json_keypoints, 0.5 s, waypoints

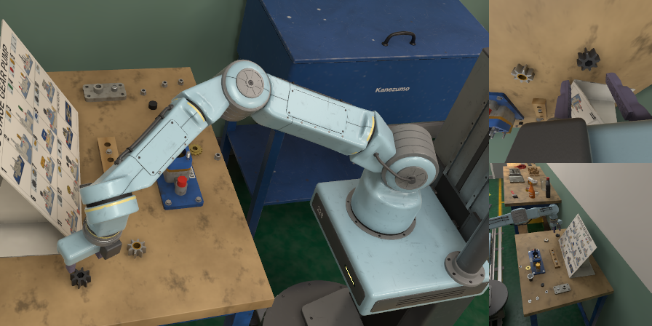R 713 54 68, 7 -17 -98, 92 39 0, 49. Camera 821 788 1071, -32 -65 -69, -94 28 17
{"arm": {"points": [705.0, 74.4, 186.2, 681.6, 40.1, 68.4, 744.9, 67.2, 68.1]}}

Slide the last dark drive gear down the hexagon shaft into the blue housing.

{"arm": {"points": [715.0, 77.9, 143.8, 695.9, 39.3, 26.6, 756.8, 71.5, 26.3]}}
